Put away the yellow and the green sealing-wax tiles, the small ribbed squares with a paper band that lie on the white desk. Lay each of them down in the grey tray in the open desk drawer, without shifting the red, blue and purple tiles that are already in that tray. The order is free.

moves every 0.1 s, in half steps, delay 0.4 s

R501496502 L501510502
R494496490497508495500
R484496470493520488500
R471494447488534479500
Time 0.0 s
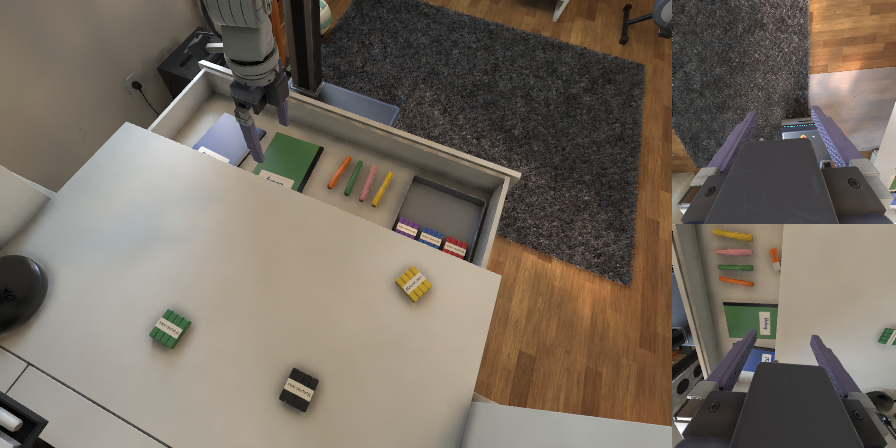C565 R474618347500600500459500409080e477555374 L690616471500600500459500409080e668555484

R463490429483542475500
R457486419481550476500
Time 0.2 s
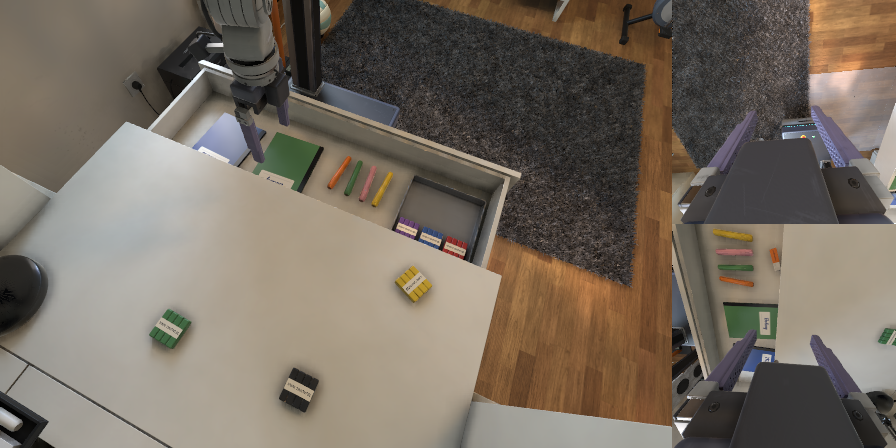C565 R474618347501600499458500409080e476555374 L690616471500600500459500409080e668555484

R454484414481552479500
R452482415483552482500
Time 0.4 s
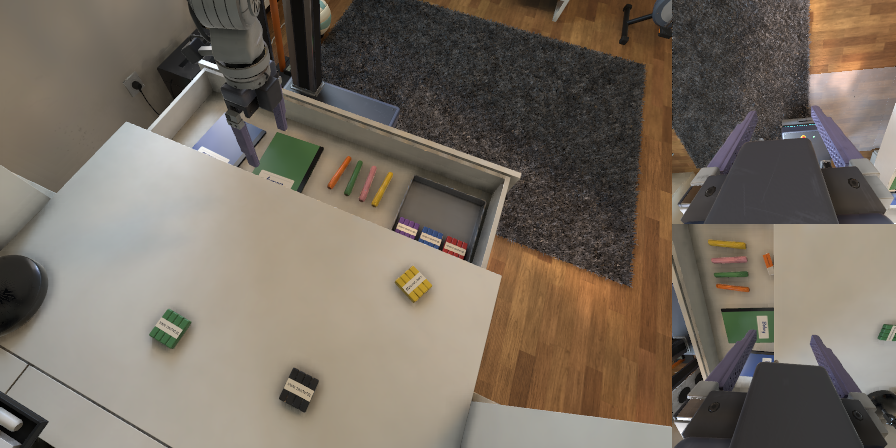C565 R471618342507600495449500414080e471555372 L690616471500600500459500409080e668555483

R450482416483552487500 L502510503
R449484417486552492500
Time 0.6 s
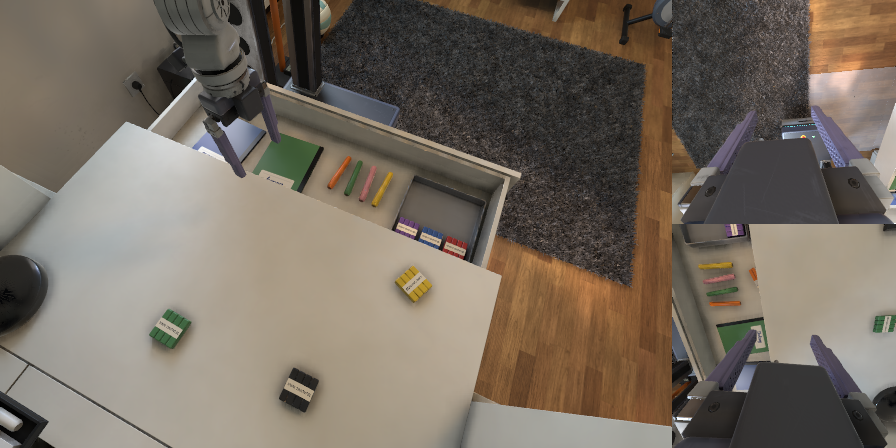C565 R467617334514598487435500424080e464555368 L690616471500600500459500409080e668555483

R449484417485552495500
R447484418488552495500
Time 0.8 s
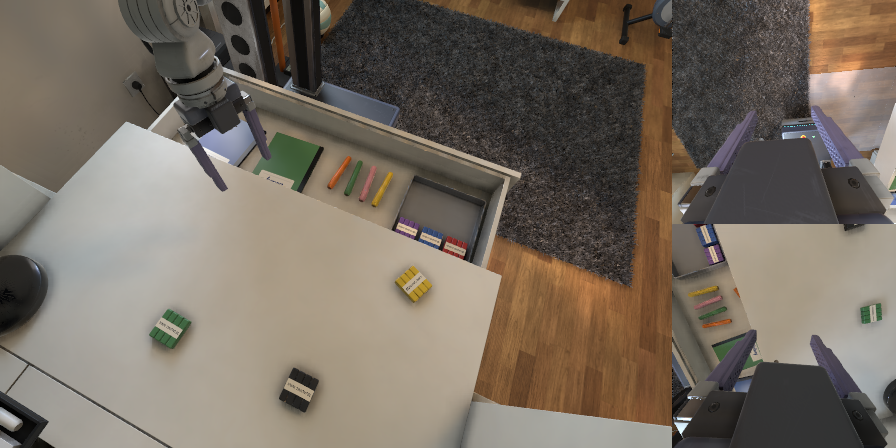C565 R462616325518596479422500437080e458555364 L690616471500600500459500409080e668555483

R445486419489552497500
R445488419491552501500
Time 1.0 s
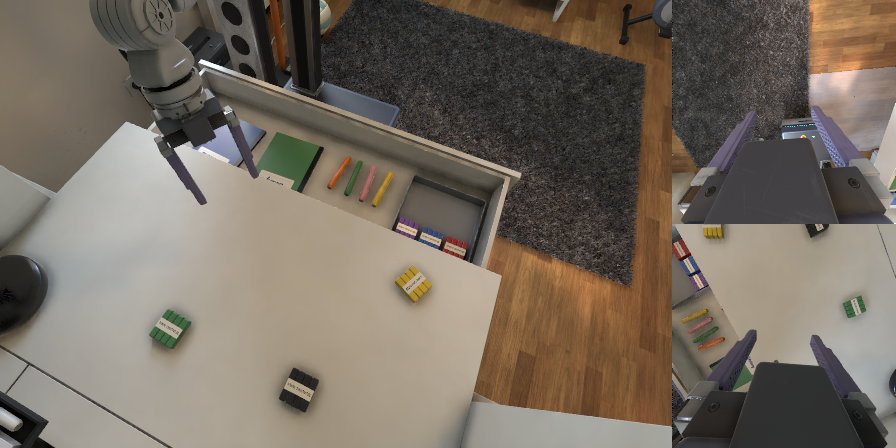C565 R457615316516594471412500452080e454555361 L690616471500600500459500409080e668555484

R446488420494552501500
R446490420496554500500
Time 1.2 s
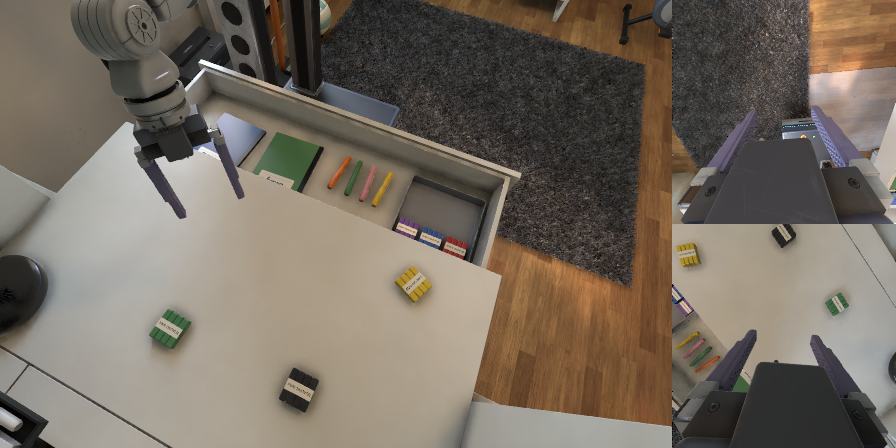C565 R451614308512593465405501468080e452555356 L690616471500600500459500409080e668555484

R444490421496552500500
R443490422497552502500
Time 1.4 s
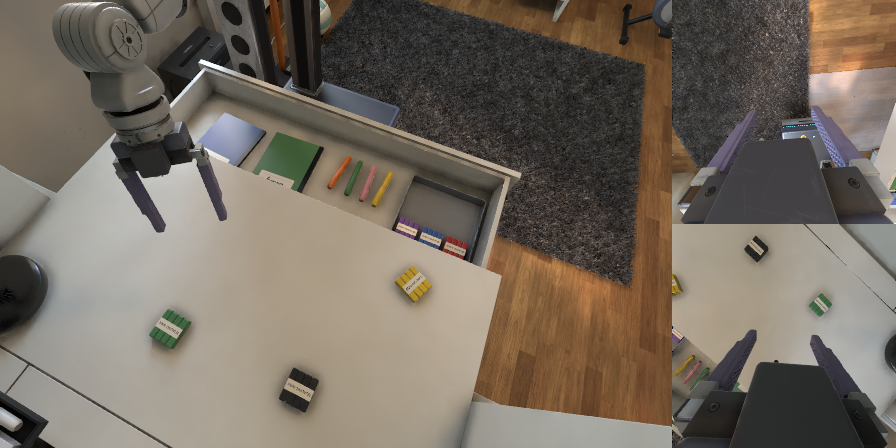C565 R446613300506592461401500486080e450555351 L690616471500600500459500409080e668555484

R443490422498552501500
R451492433498546501500
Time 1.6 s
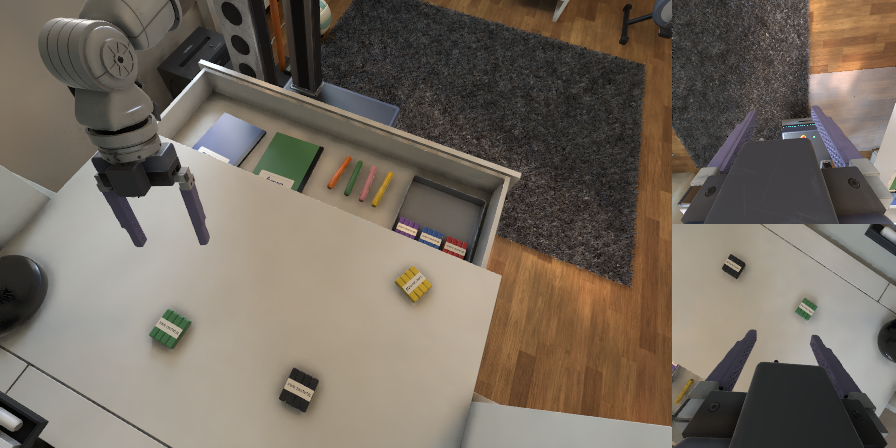C565 R440613292499591459400500504080e449555344 L690616471500600500459500409080e668555484

R463492450500536500500
R478492471500522500500
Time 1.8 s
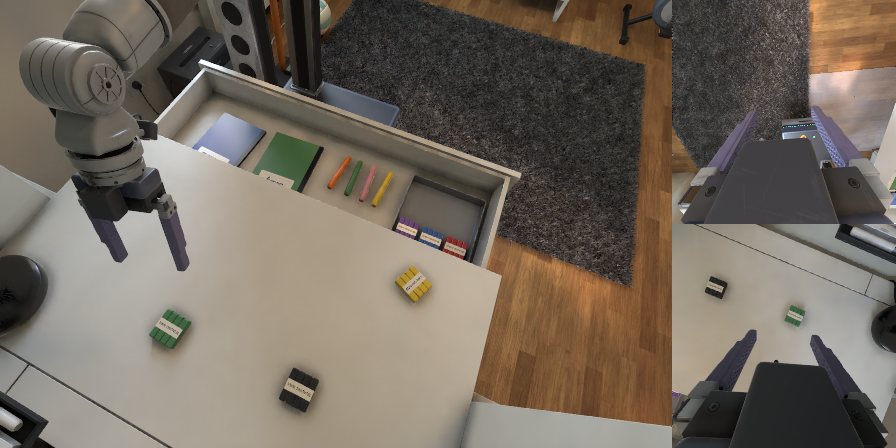C565 R434613283491591459402500522080e448555336 L690616471500600500459500409080e668555484

R491490489500510500500 L499510503
R499490498
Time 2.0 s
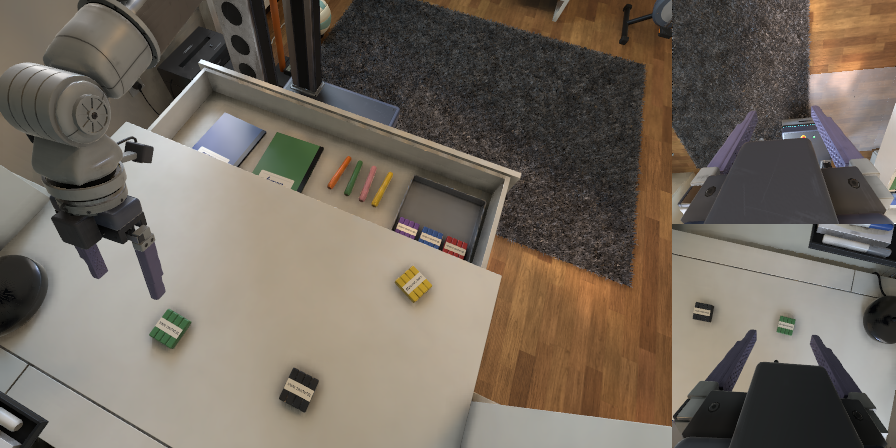C565 R429613276484591461408500538080e447555327 L690616471500600500459500409080e668555484

hold
hold
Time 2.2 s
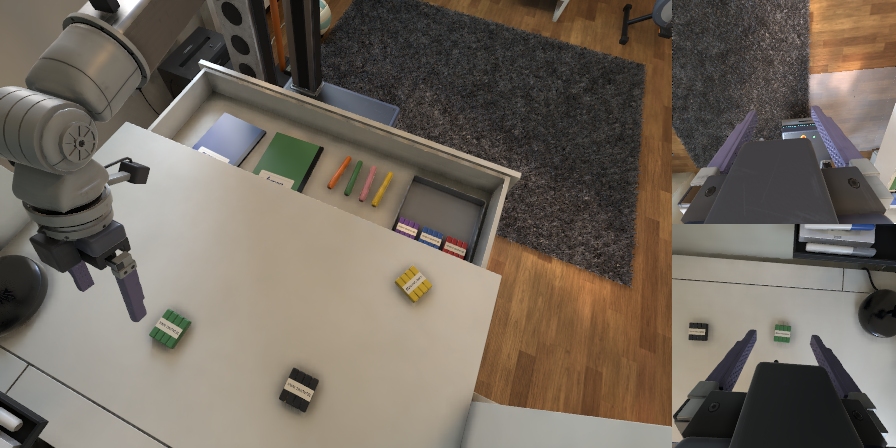C565 R426613272481591462411500546080e446555322 L690616471500600500459500409080e668555484

R501492502
R501498502e495508484 L501516502e494508485
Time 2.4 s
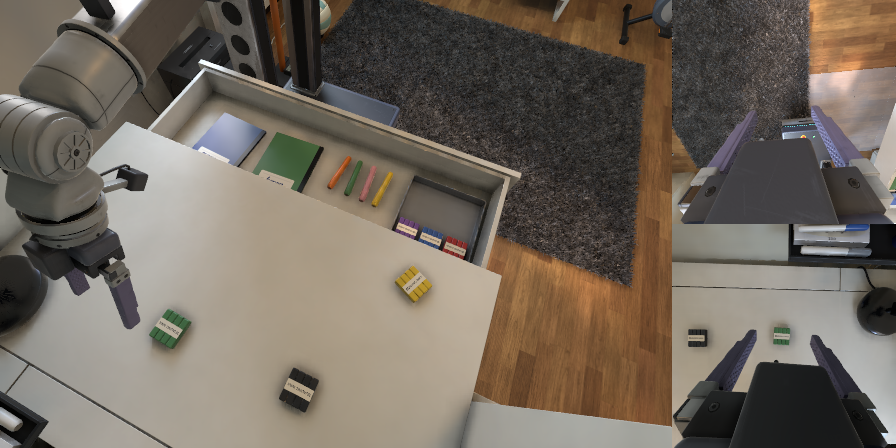C565 R426613272480591463412500547080e446555322 L690616472500600500459500409080e668555484

R501510502e495518484 L501528502e494518485
R501524502e495534484 L501544502e494534485
R501538502e494542482 L501556502e494542485
R499548503e492548479 L501566502e494548485
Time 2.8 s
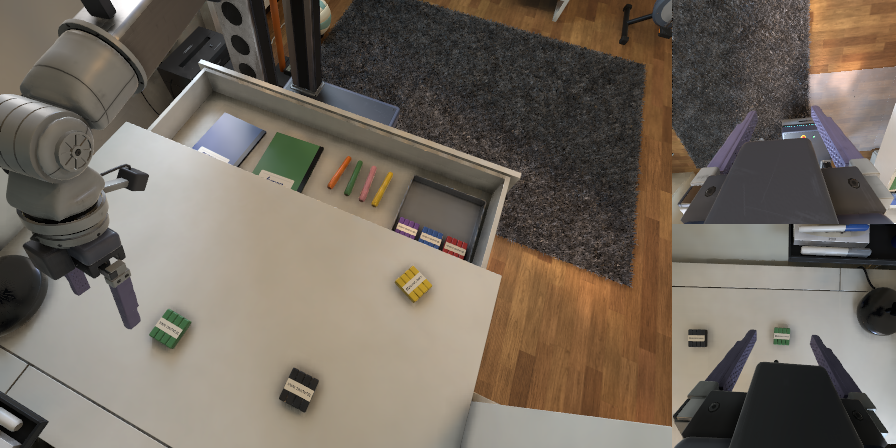C565 R426613272480591463412500547080e446555322 L690616472500600500459500409080e668555484

R499554503e490548476 L500572500e494548485
R499552503498500501500e491548477 L500572500e494548485
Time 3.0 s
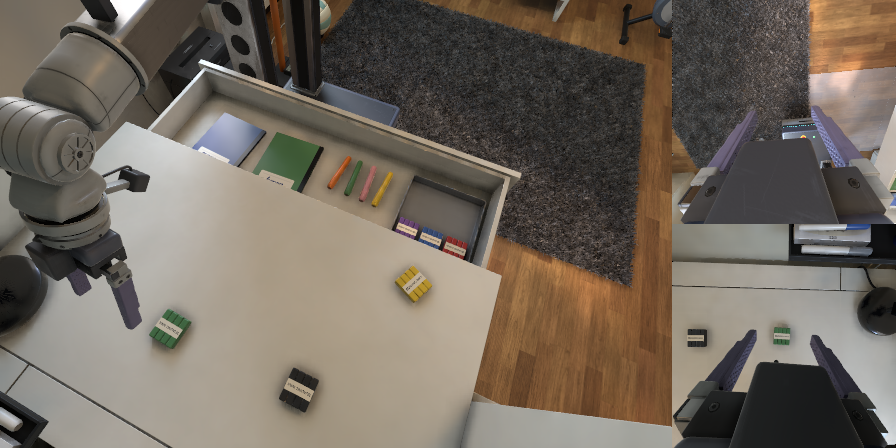C565 R426615272480591463412500547080e446558322 L690618472500600500459500409080e668558484

R501550502e493548481 L501570502e495548487
R501550502e494548482 L501572502e495548487
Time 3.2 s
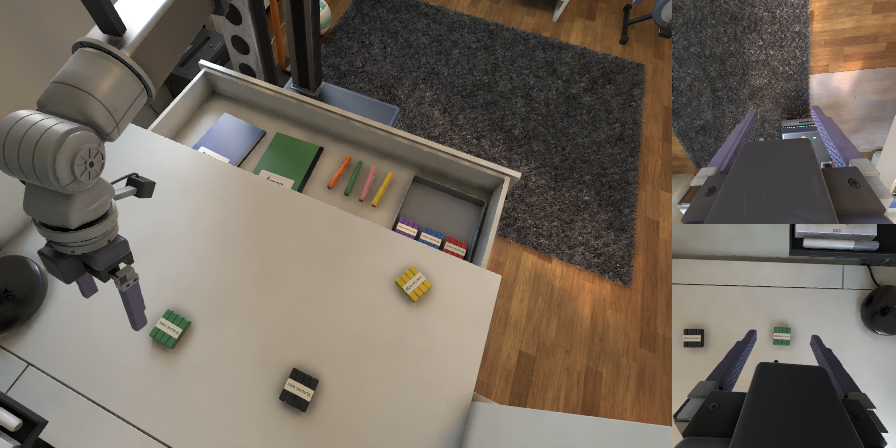C565 R426620272480591463412500547080e446563322 L690623472500600500459500409080e668563484

R501548502e494548482 L501570502e495548487
R501550502e494548482 L501572502e495548487
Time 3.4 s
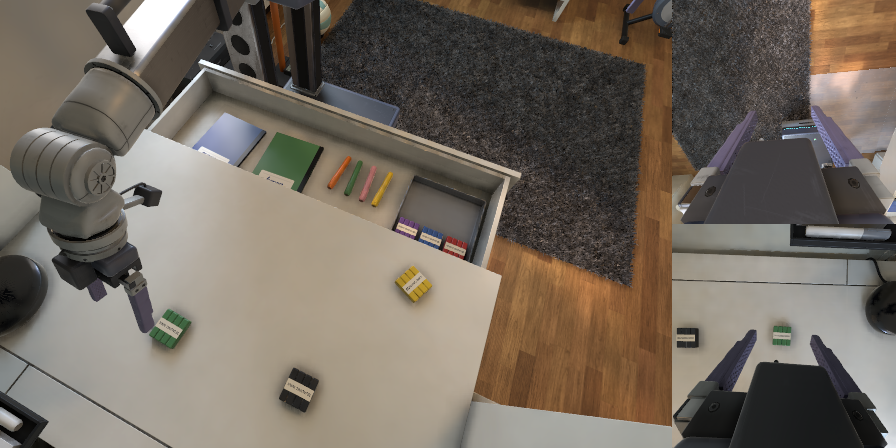C565 R426625272481591464412500547080e445568321 L690628471500600500459500409080e668568484

R501550502e493548481 L501572502e495548487
R501550502e493548481 L501572502e495548487
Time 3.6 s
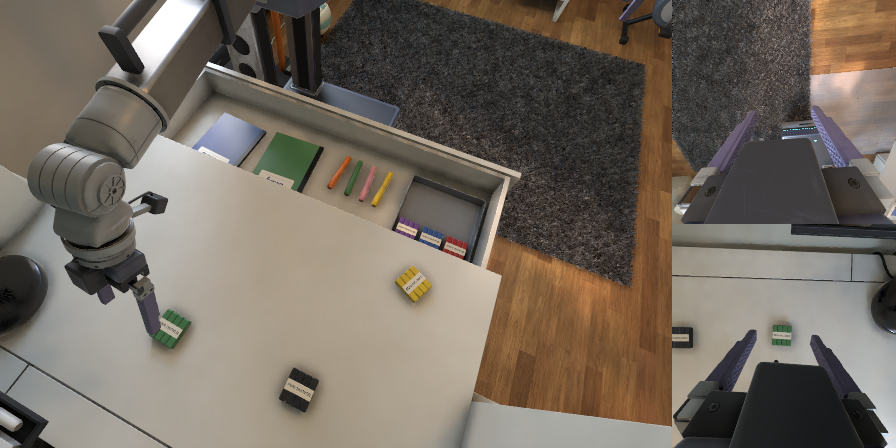C565 R426630272481591464412500547080e446573321 L690633471500600500459500409080e668573484

R501548502e494548482 L501570502e495548487
R501550502e494548482 L501572502e493548488
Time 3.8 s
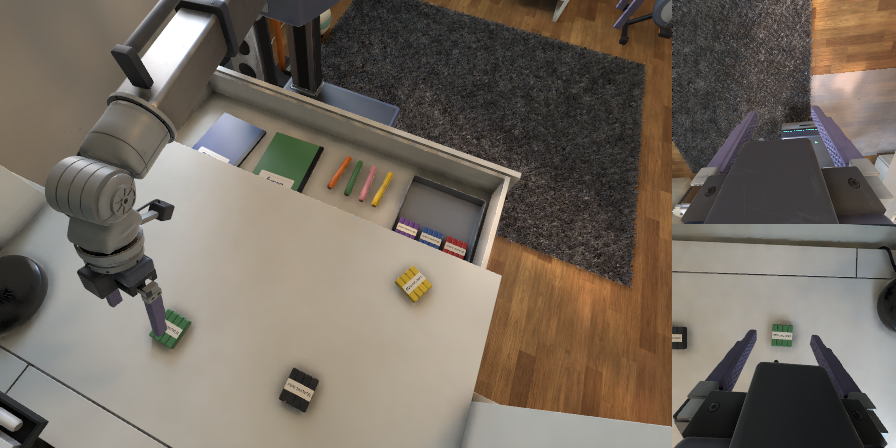C565 R426635272481591464412500547080e446578321 L690638471500600500459500409080e668578483

R500550500e494548482 L501572502e493548488
R500544500e496548486 L501566502e493548488
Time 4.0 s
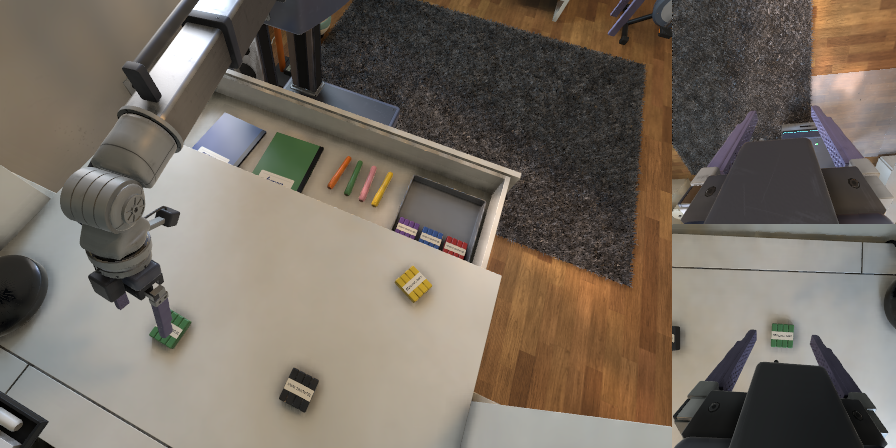C565 R426640272481591464412500547080e446583321 L690643471500600500459500409080e668583483

R501534502e498546492 L499556503e493546488
R501518502e498530492 L499540503e493530488
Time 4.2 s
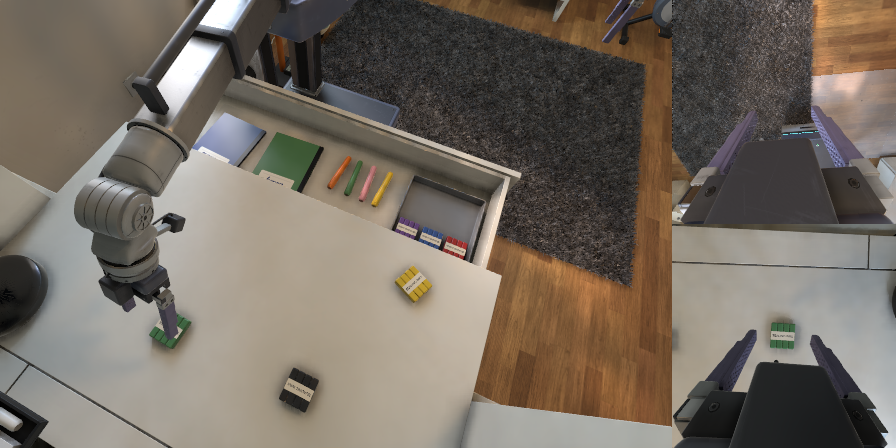C565 R426645272481591464412500547080e446588321 L690648471500600500459500409080e668588483

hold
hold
